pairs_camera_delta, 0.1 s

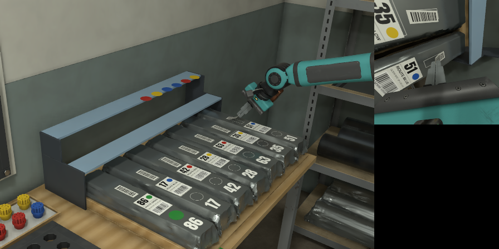R 205 -42 1684, -52 56 64, -63 -76 15, 0. Camera 782, 5 -90 -43

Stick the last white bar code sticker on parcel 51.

position x=+1 y=+13 z=+5 rotation rx=-5.1 ry=+2.6 rz=-6.6 grip=+1
